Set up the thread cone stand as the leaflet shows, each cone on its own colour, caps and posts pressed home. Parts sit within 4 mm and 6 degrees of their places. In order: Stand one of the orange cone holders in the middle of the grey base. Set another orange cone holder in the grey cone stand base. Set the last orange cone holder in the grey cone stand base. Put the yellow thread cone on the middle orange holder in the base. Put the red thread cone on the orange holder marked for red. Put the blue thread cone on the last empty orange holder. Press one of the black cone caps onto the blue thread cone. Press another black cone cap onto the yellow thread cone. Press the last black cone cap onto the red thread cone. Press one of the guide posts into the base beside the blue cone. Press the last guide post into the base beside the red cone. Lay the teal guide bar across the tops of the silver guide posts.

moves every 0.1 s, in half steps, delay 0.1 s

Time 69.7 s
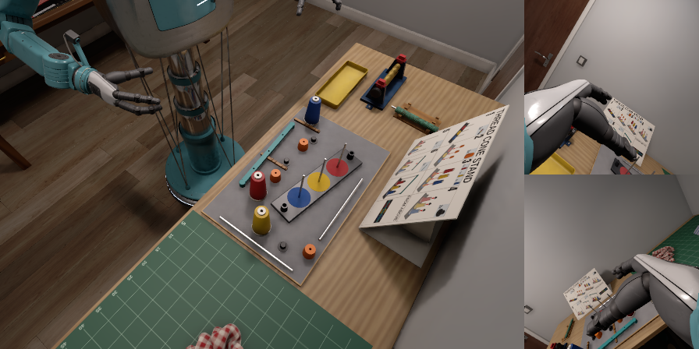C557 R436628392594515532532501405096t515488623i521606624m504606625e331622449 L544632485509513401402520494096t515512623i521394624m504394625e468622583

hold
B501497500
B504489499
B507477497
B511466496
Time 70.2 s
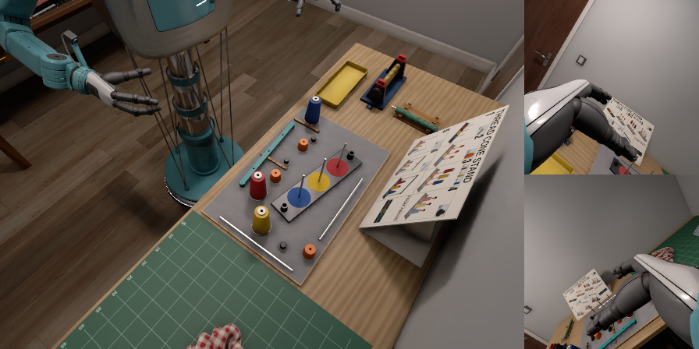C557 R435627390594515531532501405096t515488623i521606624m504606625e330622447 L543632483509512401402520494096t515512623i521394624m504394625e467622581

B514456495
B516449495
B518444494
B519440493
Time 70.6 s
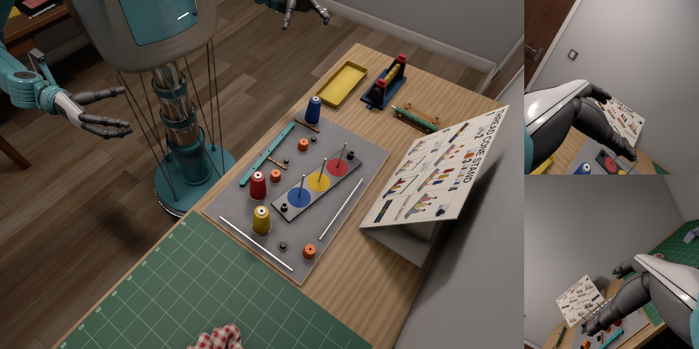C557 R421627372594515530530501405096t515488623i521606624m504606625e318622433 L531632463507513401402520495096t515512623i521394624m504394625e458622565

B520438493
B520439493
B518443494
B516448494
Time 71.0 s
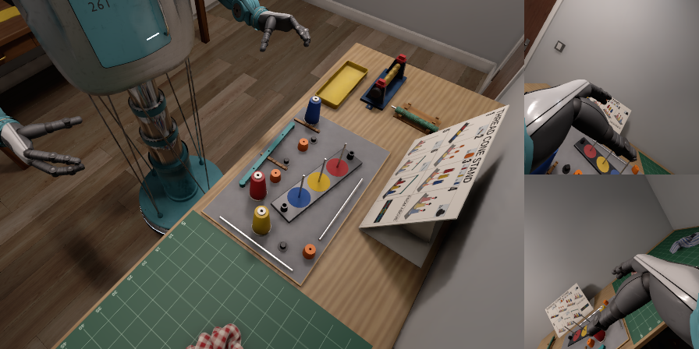C557 R403628348595515528528501404096t515488623i521606624m504606625e302622412 L514631437505513401402521497096t515512623i521394624m504394625e444622540

B515454495
B512463496
B509473497
B505485498
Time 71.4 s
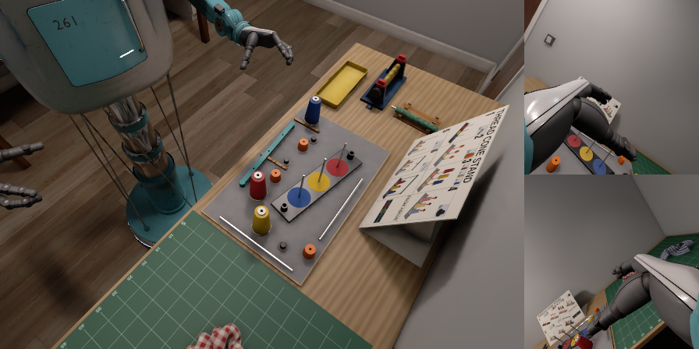C557 R390628331595515527527501404096t515488623i521606624m504606625e289622396 L502631419504513401402521499096t515512623i521394624m504394625e433622522

hold
hold
hold
hold
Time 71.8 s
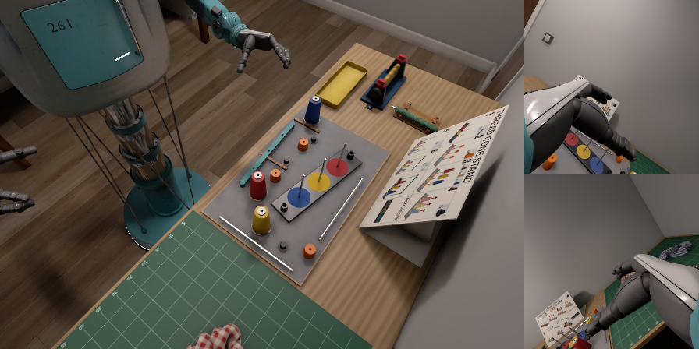C557 R389627330595515527527501404096t515488623i521606624m504606625e286622393 L501632417504513401402520499096t515512623i521394624m504394625e431622519

hold
hold
hold
hold
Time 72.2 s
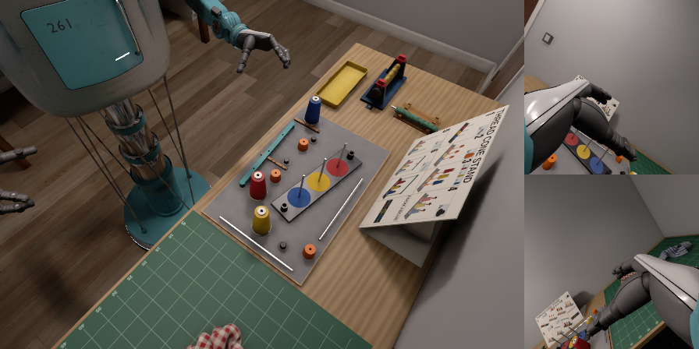C557 R388628330595515526527501404096t515488623i521606624m504606625e286622393 L501632417504513401402520499096t515512623i521394624m504394625e431622519

hold
R519482485497494510500 L516486503512502501500
R540462470492488519500 L534474506524504503500
R555448462489482524500e496454363 L544464505532504505500
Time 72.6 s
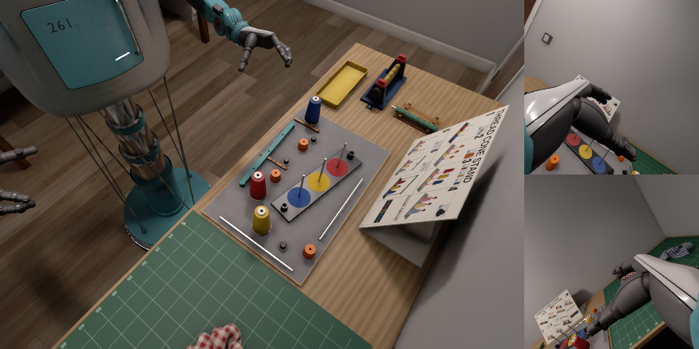C557 R391625328594519529529501404096t515488623i521606624m504606625e285620388 L503630418503518402402520501096t515512623i521394624m504394625e431622519

R558446459489482524500e525472378 L546462505534504506500
R558444457488484526500 L548460508534504504500
R556444458488484526500 L548462508536506504500
R551450461489484524500 L548462506536504504500
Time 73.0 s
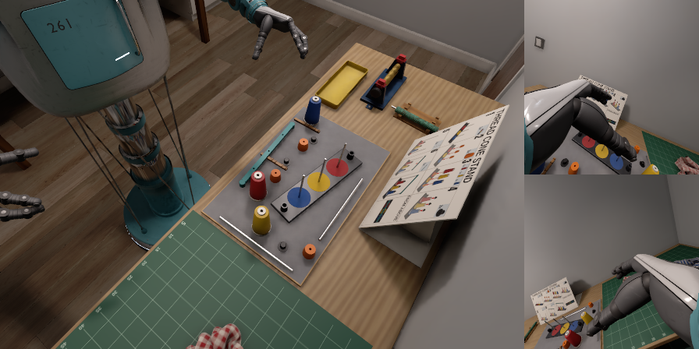C557 R402615320584538538541499409096t515488623i521606624m504606625e288612361 L513623419498541409402515509096t515512623i521394624m504394625e442621520

R543456467490486520500 L548464506536504504500
R526472481494492513500 L548462508534504504500
L548462508534504504500
L548462506536504506500
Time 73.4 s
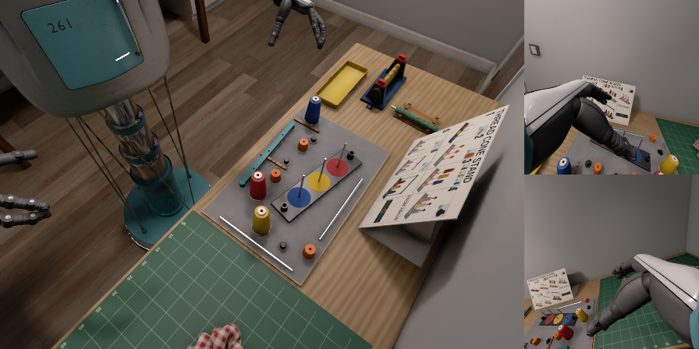C557 R409608314575550542549501413096t515488623i521606624m504606625e297607345 L523616421494563423402509516096t515512623i521394624m504394625e463611523

L547464503534504506500
L543466502532504503500
L537472502527504502500
L522482502516502503500
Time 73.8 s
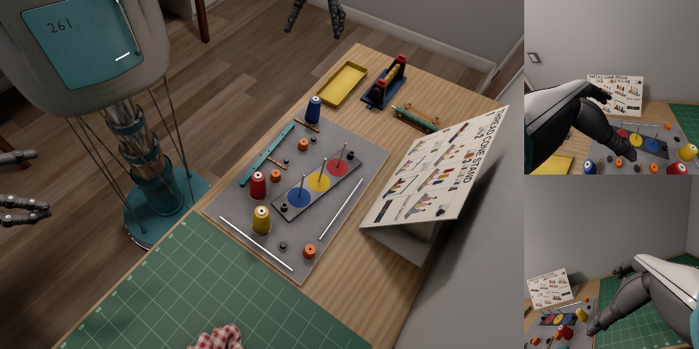C557 R409608315575550542549500413096t515488623i521606624m504606625e297607344 L533609422489581442402501520096t515512623i521394624m504394625e485593519

hold
hold
hold
R501502498 L500504500
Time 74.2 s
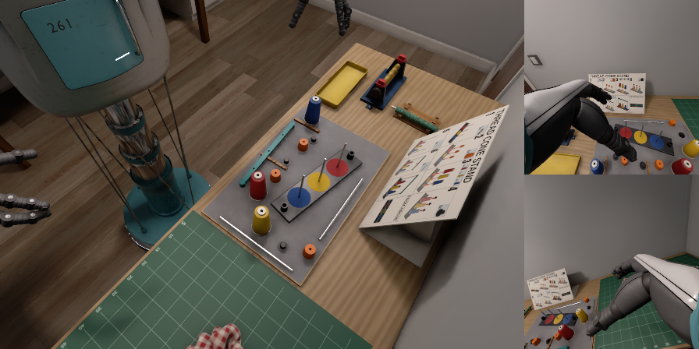C557 R409608315576550542549500413096t515488623i521606624m504606625e297607344 L534608423488582444402500520096t515512623i521394624m504394625e486592518

R501510498e500512500 L500510500e499518498
R500520500e500522500 L500520500e498542491
R502532501e498532499 L500530500e500560487
R502540501e498538499 L500540500e498566487
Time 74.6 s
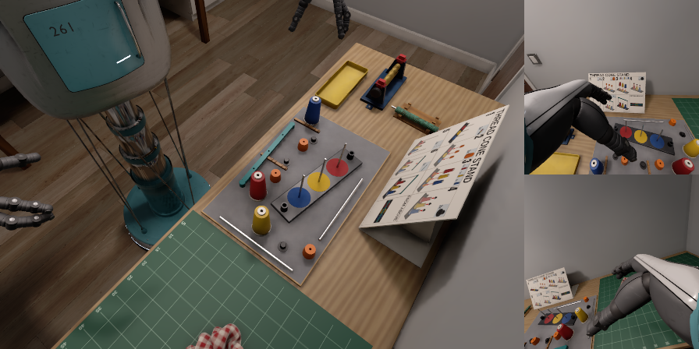C557 R409611315576550542549500413096t515488623i521606624m504606625e298609344 L534611423488582444402500520096t515512623i521394624m504394625e486596518

R501550498e498542501 L500550500e495570488
R501552498e498542501 L501552498e495568488
R500546500e498540499 L500546500e497562489
R500542500e498540499 L500542500e499558489
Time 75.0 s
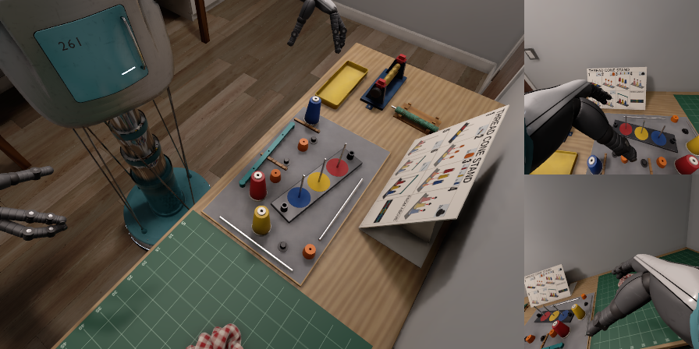C557 R410622314576550542549500413096t515488623i521606624m504606625e297618344 L534621422488582444402500520096t515512623i521394624m504394625e485610515

R500542500e498540499 L500542500e499556489
R500540500e499538498 L500540500e501554490
R500542500e499540498 L500542500e501554490
R500544500e499542498 L500544500e499556489
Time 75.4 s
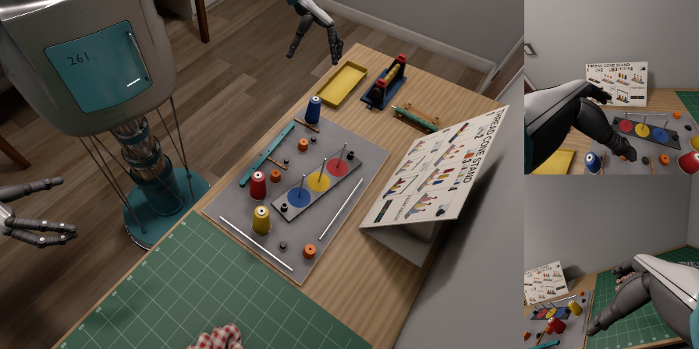C557 R410632314576550542549500413096t515488623i521606624m504606625e297628344 L534631423488582444402500520096t515512623i521394624m504394625e484625513

R500546500e499542498 L500546500502500501500e499558489
R500542500e499540498 L500542500e501556490
R501542498e499540498 L500542500e499556489
R500540500e499538498 L501540498e498552491
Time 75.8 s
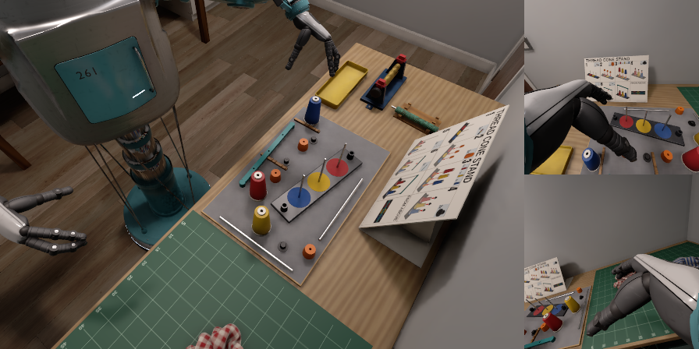C557 R410640314576550542549500413096t515488623i521606624m504606625e297635344 L534639423488582444402499520096t515512623i521394624m504394625e484634511

R500542500e497536497 L501540498e498552491
R500542500e497538497 L500542500e496554491
R500542500e499538498 L500542500e496554491
R500538500e499538498 L500540500e496552491
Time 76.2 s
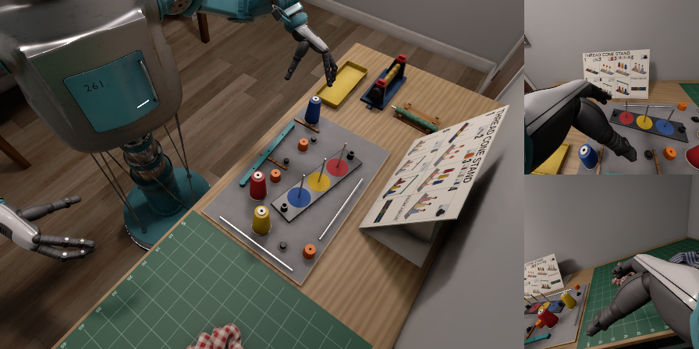C557 R410648314576550542549500413096t515488623i521606624m504606625e296643343 L534648422488582444402499520096t515512623i521394624m504394625e484645509

R500538500e497536497 L500538500e498550491
R500540500e497536497 L500540500e499552489
R500540500e497536497 L500538500e497554489
R500536500e497536497 L500538500e497554489
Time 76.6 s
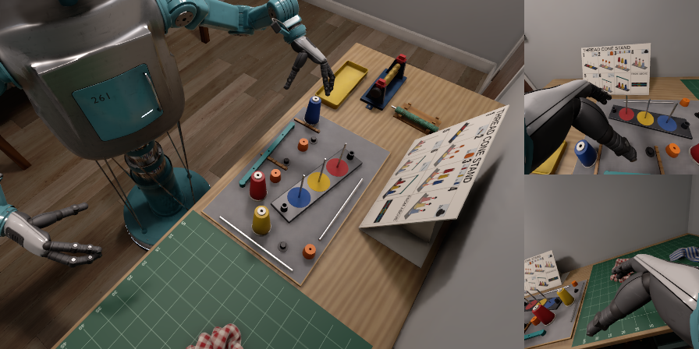C557 R410657314576550542549500413096t515488623i521606624m504606625e296650343 L534656422488582444402499520096t515512623i521394624m504394625e483656507

R500532500e497534495 L500534500e500550487
R499526502e498530493 L500526500e504548487
R499516502e497520495 L499514502e503536488
L499504502498502499500
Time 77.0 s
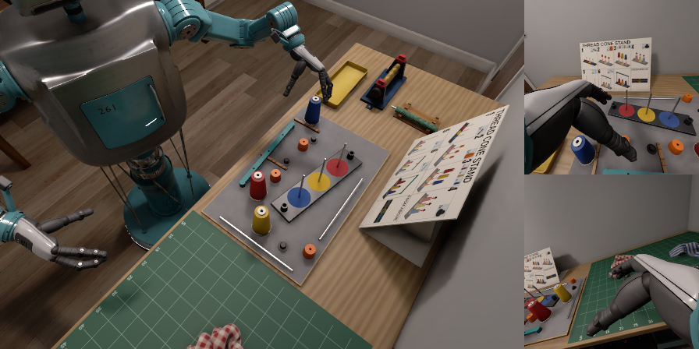C557 R409663314575550542549500413096t515488623i521606624m504606625e295657342 L534663423488582444402499520096t515512623i521394624m504394625e484667504

hold
L500502500500500500500
hold
hold
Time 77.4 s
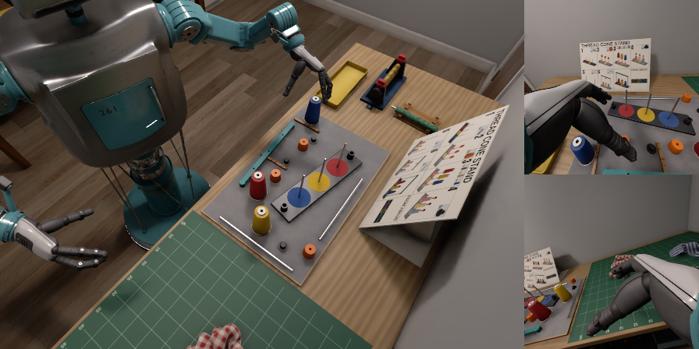C557 R409663315576550542549500413096t515488623i521606624m504606625e295658341 L534663423488582444402500521096t515512623i521394624m504394625e484669503

L499506466501498498500t500499500i500501500m500501500
L501510432t500496501i500503501
L502512407500496500500t500482504i500512503m500509500
L502512401t500494501i500506501m500505500
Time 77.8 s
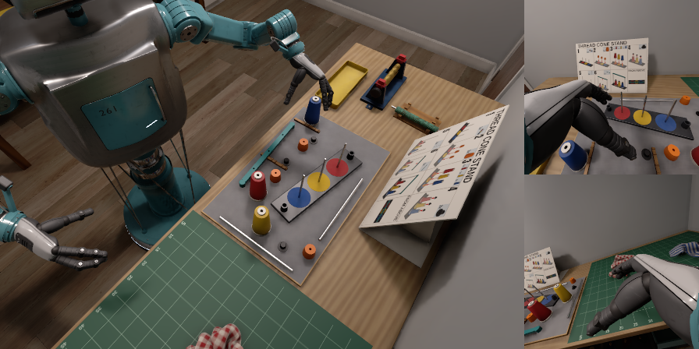C557 R409663314575550542549500413096t515488623i521606624m504606625e295658341 L534664411489582444402500519093t515506625i521399626m504397625e491665500

L501512398500496500500m500505500
L501514398500496500500t500499500i499500500m500501500
L504514401500496500500t500502499i500499499m500502500
R500500500 L505514406500496500500t500497500i500502500e544502413
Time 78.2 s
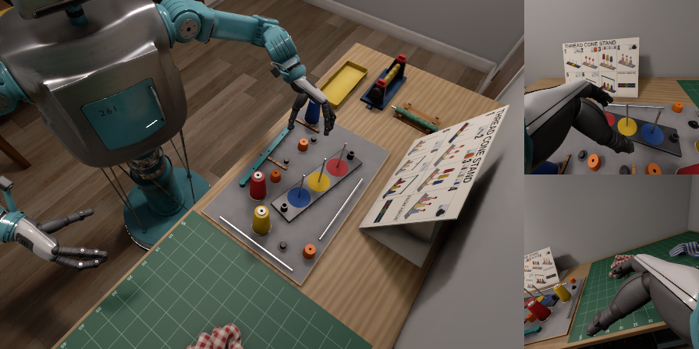C557 R409663315575550542549500413096t515488623i521606624m504606625e295658341 L534667392490583445401500517085t515502625i521403626m504401625e502656493

L503512405500496500500t500503499i500498499
L501512398500496500500t500497500i500503500m500505500
L501512396501496498500i500504500
L499514396501496498500t500495500i500506500m500505500
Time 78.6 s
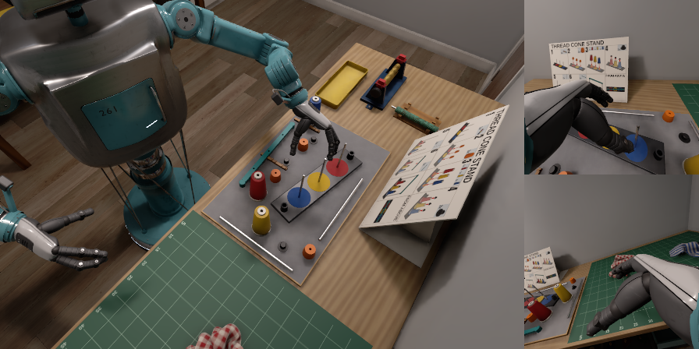C557 R410663315575550542549500413096t515488623i521606624m504606625e295658341 L535670372492583445401499514082t515501625i521404626m504404625e509660472

L500520400501496498500m500505500
L500528406500496500500t500496500i500504500m500505500
L502542415500496500500i500504500m500505500
L502556421500496500500t500495500i500506500m500505500
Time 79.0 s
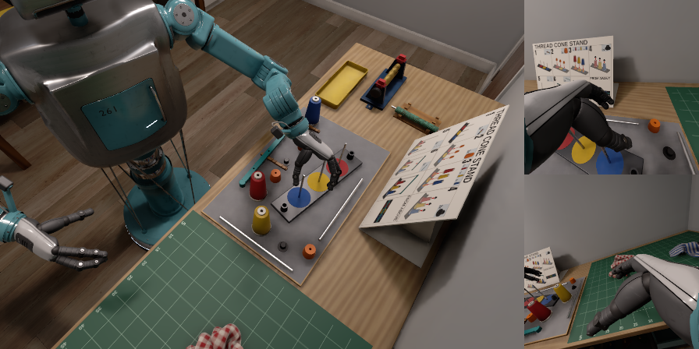C557 R409663315575550542549500413096t515488623i521606624m504606625e295658341 L535674352493584445401500511071t515496625i521410626m504411625e507666449

L502568428501496498500t500492500m500505500
L501574434499496498500t500496500i500504500m500505500
L500572444498496499500t500497500i500504500m500505500
L501562454500496500500t500497500i500504500m500505500e480510463
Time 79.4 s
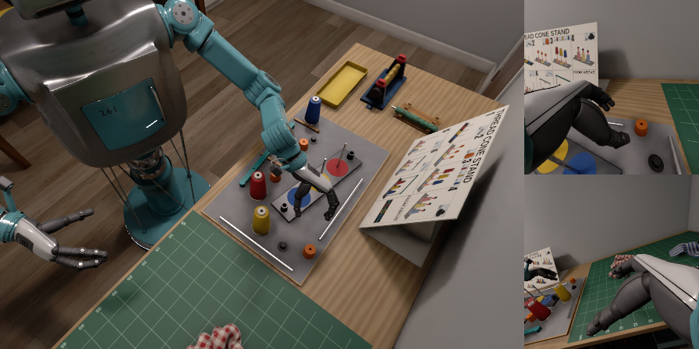C557 R409663315575550542549500413096t515488623i521606624m504606625e295658341 L535688337496584446400500509059t515490625i521416626m504417625e502670436

L502540471i500504500e490502478
Lt500497500
L500504500t500497500i500503500m500502500
Lt500490499i500507499m500504499
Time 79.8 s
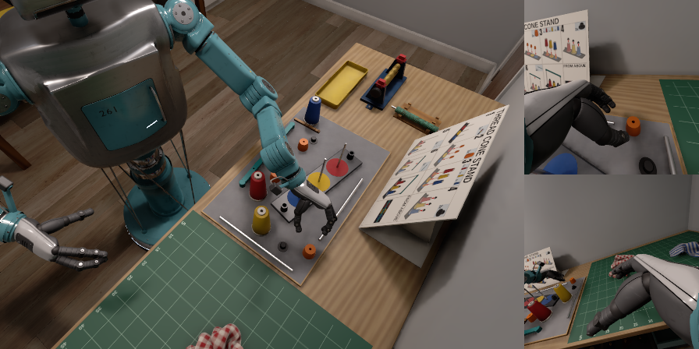C557 R409663315575550542549500413096t515488623i521606624m504606625e295658341 L535695332496584446400501508052t515487625i521420626m504421625e499670430

Lt500500499i500501500m499500500
L500508494t500501500i500498500m500498500
L500528479
L498542464498500501500t499500500i501500500m501500500
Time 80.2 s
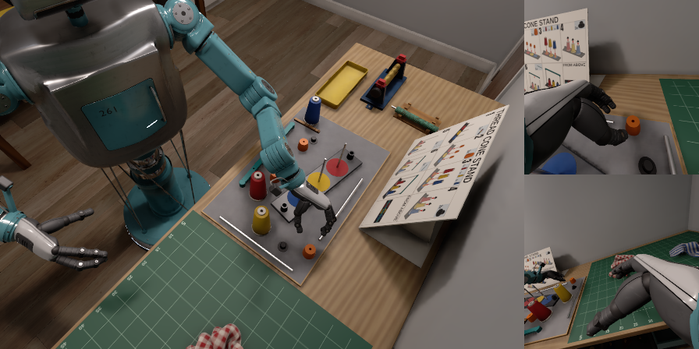C557 R409663315575550542549500413096t515488623i521606624m504606625e295658341 L535697330496584446400500507049t515485624i521421625m504421625e498671429

L496546463t500499500m500501500
L497540468t500497500i500503500m500503500
L498532477t500494500i500503500m500502500
L499524483t500499500i500501500m500501500
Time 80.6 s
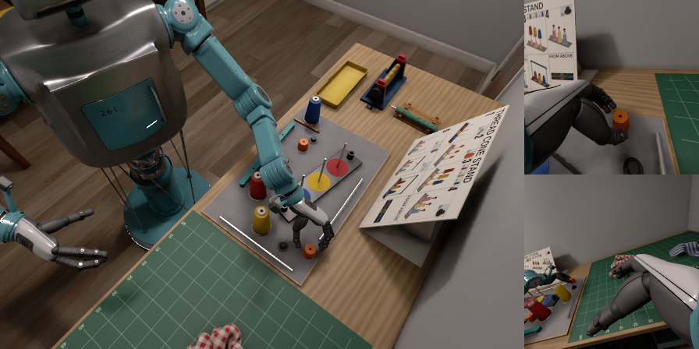C557 R409663315575550542549500413096t515488623i521606624m504606625e295658341 L534705324496583445400500508045t515483624i521423625m504423625e494672424

Lt500496500i500503500m500502500
L499504498t500501500i500501500m500501500
Li499500500
Lt500497500i500504500m500504500
Lt500490500i500510500m500509500
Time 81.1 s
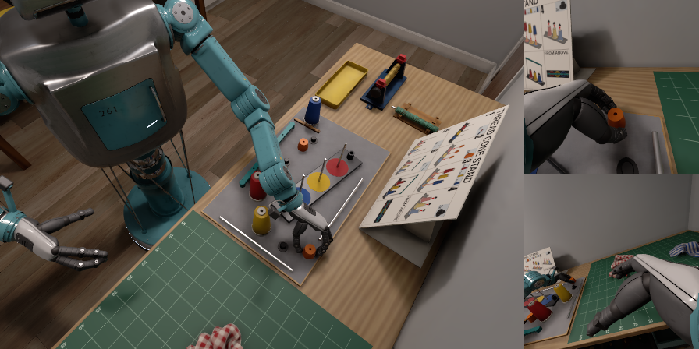C557 R409663315575550542549500413096t515488623i521606624m504606625e295658341 L534708322496583445400500507041t515481624i521425625m504424625e493672422

Lt500497500i500503500m500503500
Lt501488497i500507498m500504499
Lt502477493i499514496m500507498
Lt503467487i499522492m500511496
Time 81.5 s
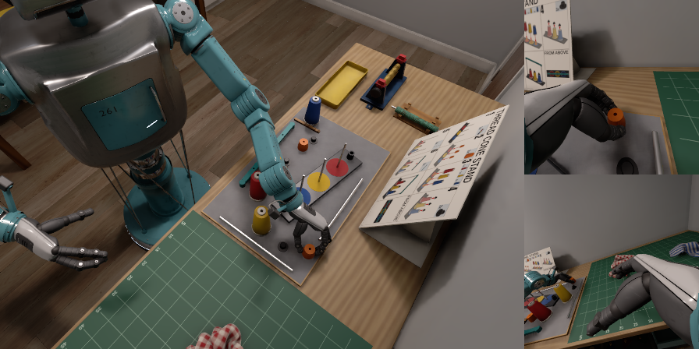C557 R409663315575550542549500413096t515488623i521606624m504606625e295658341 L534708322496583445400500507029t515475624i521431625m504430625e493672422

Lt503469488m500511496
Lt503469488i499522492m500512496
hold
hold
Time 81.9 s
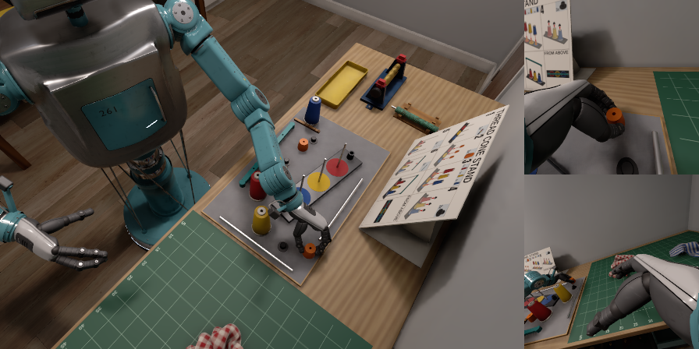C557 R409663315576550542549500413096t515488623i521606624m504606625e295658341 L534708322496583445400500507025t516472624i521433625m504431624e493672422

Li500521493
L500500500
L501480504
L499454510500498500500
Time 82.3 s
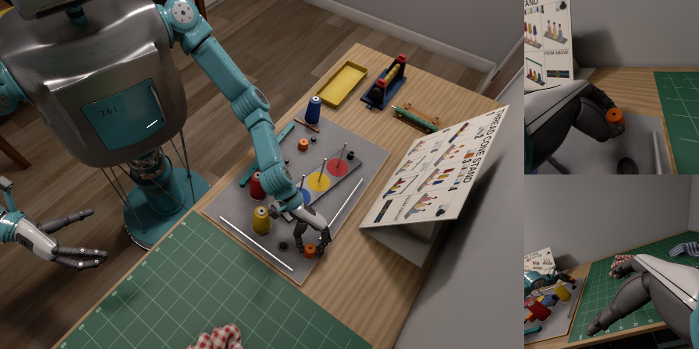C557 R409663315575550542549500413096t515488623i521606624m504606625e295659341 L534707322496583445400500507025t516473624i521433625m503432624e493671422

L497430532500496500500
L493422558502494501500e530496546
L491418574502492501500e534496556
L490416578500490500500e530492553
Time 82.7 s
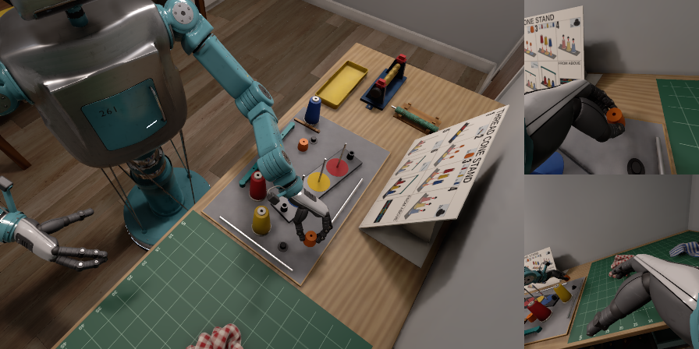C557 R409663314576550542549500413096t515488623i521606624m504606625e295658341 L533695329497584445400500505025t516473624i521433625m503432624e497671427

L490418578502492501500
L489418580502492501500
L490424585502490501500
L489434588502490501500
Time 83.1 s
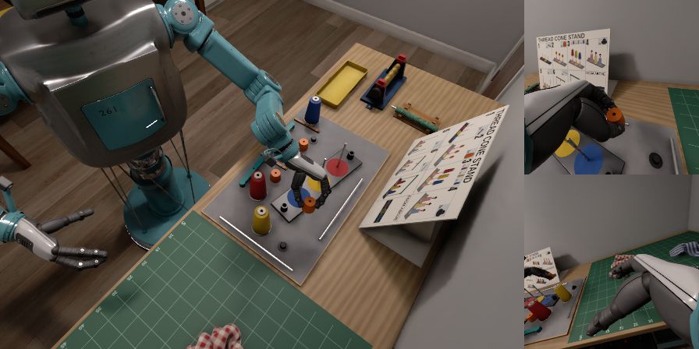C557 R409663315576550542549500413096t515488623i521606624m504606625e295658341 L531678345501584445400500498025t516473624i521433625m503432624e502669437

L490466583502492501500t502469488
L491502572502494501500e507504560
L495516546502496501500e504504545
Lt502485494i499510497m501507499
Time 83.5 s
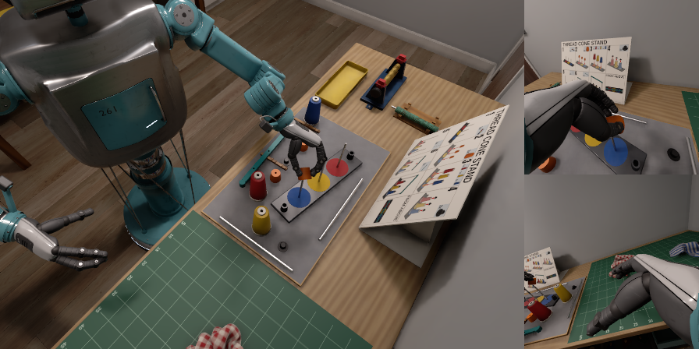C557 R409663315576550542549500413096t515488623i521606624m504606625e295658341 L530670362505584446400500492000t516457619i521445621m504438623e505669449

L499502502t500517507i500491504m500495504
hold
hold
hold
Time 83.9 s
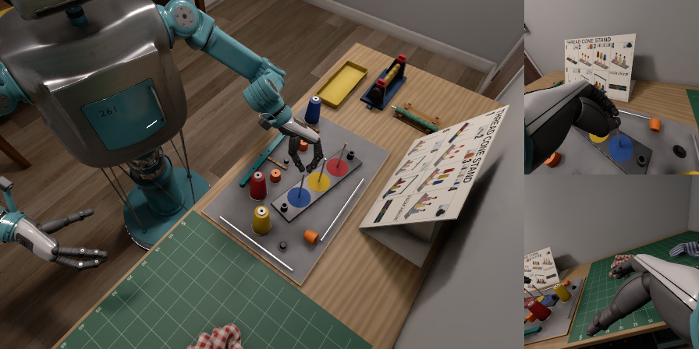C557 R409663315576550542549500413096t515488623i521606624m504606625e295658341 L529671364505584446400500491009t515464623i520439624m504438624e506669451

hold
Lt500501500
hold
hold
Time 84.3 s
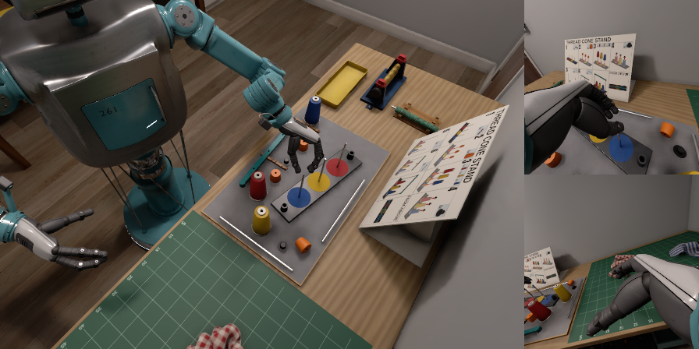C557 R409663315575550542549500413096t515488623i521606624m504606625e295658341 L529671364505584447400500491018t515470625i521437625m504437625e506669451

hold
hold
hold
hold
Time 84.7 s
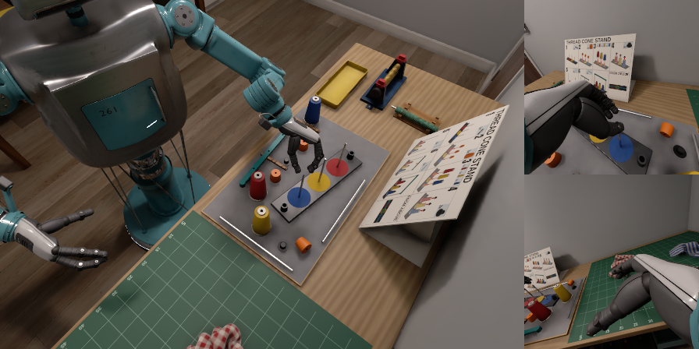C557 R409663315575550542549500413096t515488623i521606624m504606625e295658341 L529671364505584447400500491018t515470625i521437625m504437625e506669451

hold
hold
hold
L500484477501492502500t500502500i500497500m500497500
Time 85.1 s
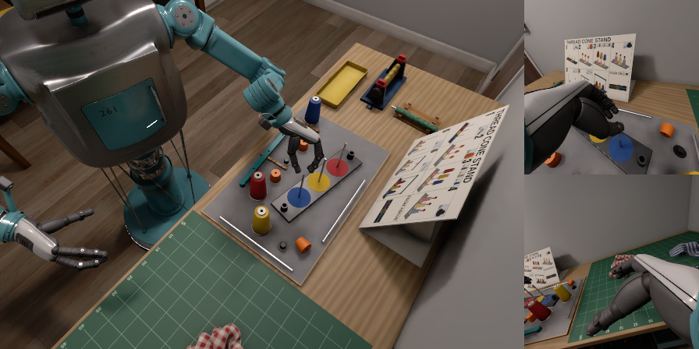C557 R409663315575550542549500413096t515488623i521606624m504606625e295658341 L529671364505584447400500491018t515470625i521437625m504437625e506669451

L499470452501482502500
L496482434503478503500t500505500i500495500m500495500
L496510434505476504500t500502500i500498500m500498500
L498538437503474503500t500506500i500495500m500495500
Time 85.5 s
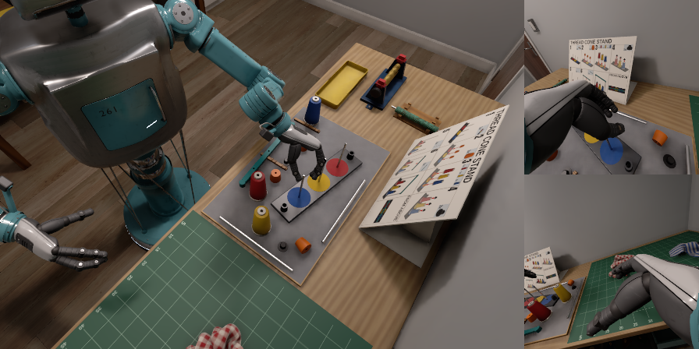C557 R409663314575550542549500413096t515488623i521606624m504606625e295658341 L529668355509586449402498479026t515473625i521432625m504433625e504667438

L500558437503474503500t500502500i500498500m500498500
L499570439503474505500t500507500i500494500m500494500
L499572439503474505500t500502500i500499500m500498500
L500572437503474503500t500507500i500494500m500494500e459492434
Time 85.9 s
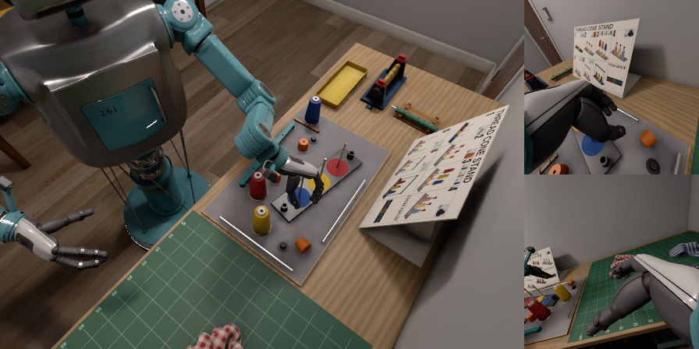C557 R409663315575550542549500413096t515488623i521606624m504606625e295658341 L529681342515587454408496461035t515478625i521428625m504428625e497667423

L500570437503474503500t500502500i500498500m500498500e456480429
L499556439501476502500t500506500i500494500m500494500
L499542446501482502500
L499522466500490500500
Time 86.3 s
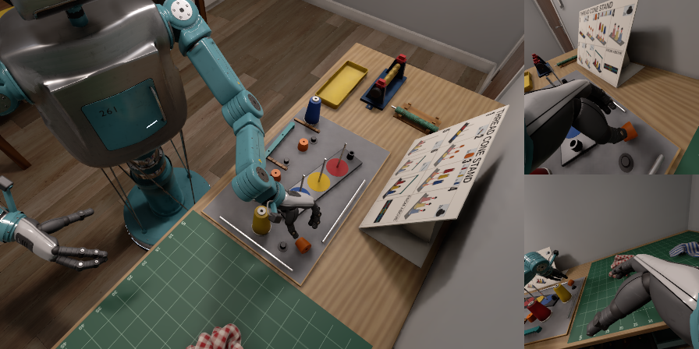C557 R409663315575550542549500413096t515488623i521606624m504606625e295658341 L529694329521589459416495445045t515483625i521423625m504423625e487664408

L500508487500496500500
hold
hold
hold
L500522500
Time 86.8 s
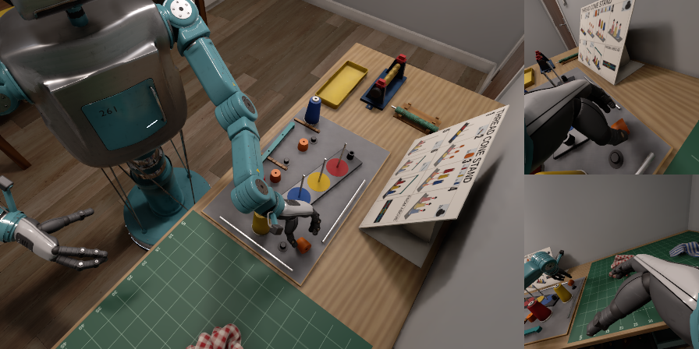C557 R409663315575550542549500413096t515488623i521606624m504606625e295658341 L529696326522589460418495443049t515485625i521421625m504421625e484660402

L502542501500498500500t500499500i500501500m500501500
L500550500500496500500
L501542498t500497500i500503500m500503500
L500534500t501495500i500502500m500501500
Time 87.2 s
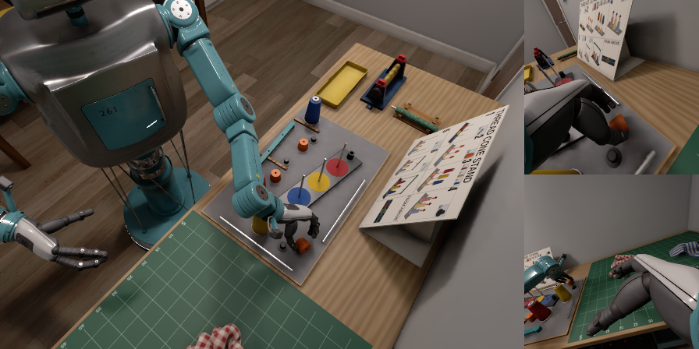C557 R409663315575550542549500413096t515488623i521606624m504606625e295658341 L529702326523589461419495442048t515485625i521422625m504421625e482661402

L500526500t501489498i500506499m500503499
L500516500t500497500i500502500m500501500
L500506500t500503500i500499500
Li500498501
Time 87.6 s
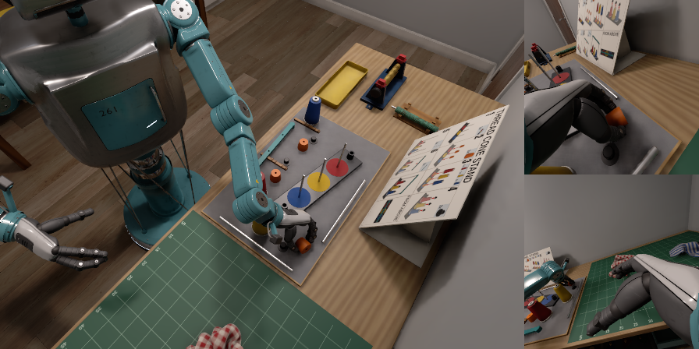C557 R409663315575550542549500413096t515488623i521606624m504606625e295658341 L529708326523589461419495441036t516477624i521426625m504424625e480662401

Lt500498500i500502500m500502500
Lt500491500i500509500m500508500
Lt500489500i500511500m500511500
Lt500496500i500505500m500510500
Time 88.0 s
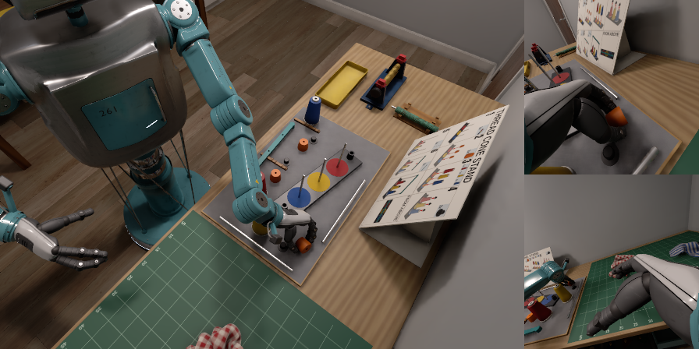C557 R409663315575550542549500413096t515488623i521606624m504606625e295658341 L529708326523589461419495441035t515478624i521428625m504426625e480662401

Lt500495499i500504499m500499500
Lt502482494i500511496m500500498
Lt503473491i500516495m500502498
Lt502477492i499515495m500504498
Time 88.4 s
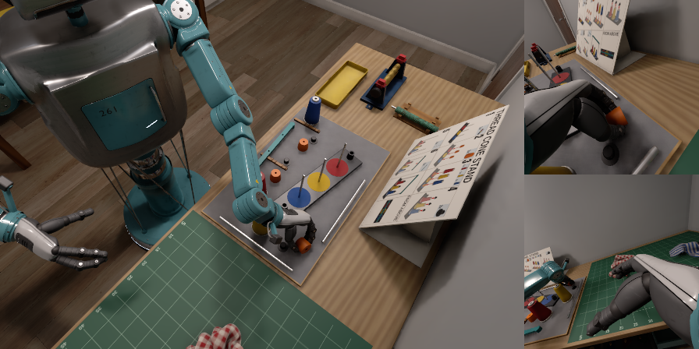C557 R409663315576550542549500413096t515488623i521606624m504606625e295658341 L529708326523589461419495441028t515475624i521431625m504431625e480662401

Lt503478493i499518495m500507498
hold
Lt503478493
hold
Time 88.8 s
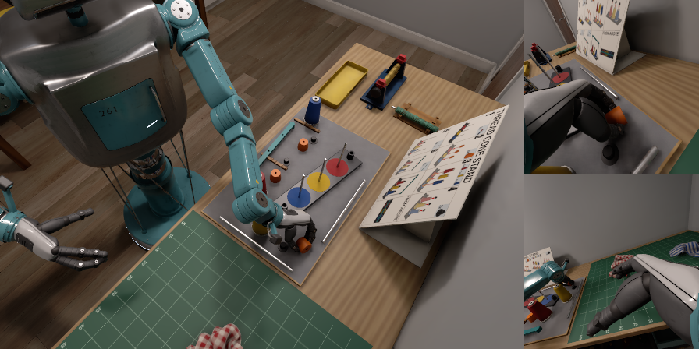C557 R409663315576550542549500413096t515488623i521606624m504606625e295658341 L529708326523589461419495441026t515473624i521431625m504432624e480662401

hold
L504472501
L510444503500502500500
L527418506500506500500
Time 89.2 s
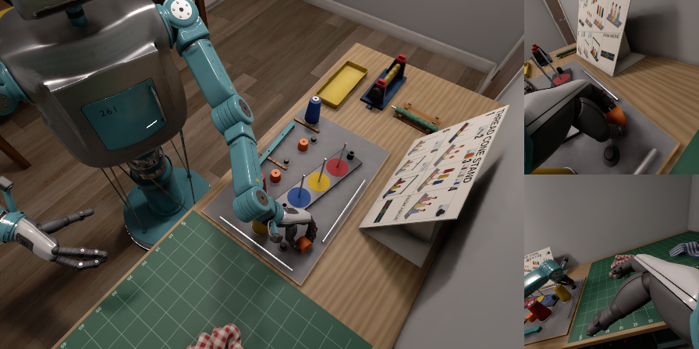C557 R409663315576550542549500413096t515488623i521606624m504606625e295659341 L530704326523589461419495441026t515473624i521431625m504432624e481662401

L545406511500508500500
L554398514500510500500e549462516
L556398514501512498500
L556400514501512498500
